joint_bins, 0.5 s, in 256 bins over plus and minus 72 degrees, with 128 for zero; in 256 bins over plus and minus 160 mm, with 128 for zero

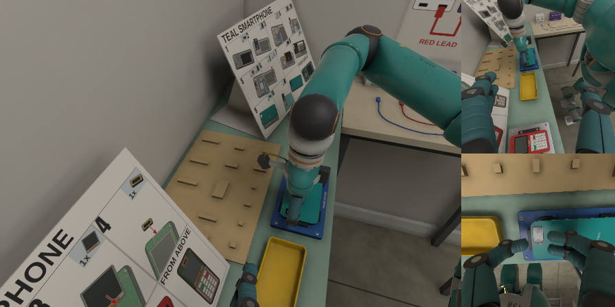R joints 116 71 -70 125 -79 90 -8, 419 -147 36, -1 0 -100, -1 -100 0, 27, tips 0 -23 131, 12 21 131, -12 21 131. L joints 70 65 4 120 -53 84 -123, 387 122 217, -12 -85 -51, -97 20 -11, 126, tips 0 75 145, 12 -74 147, -12 -74 147. Torso joints 335. Camera 430 236 536, 23 -69 -68, -95 -30 -2

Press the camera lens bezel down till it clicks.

135 136 130 130 135 132 124 93 128 120 128 128 138 130 128 138 129 128 128 128 128 128 128 128 255 128 128 128 128 128 128 128 128 128 128
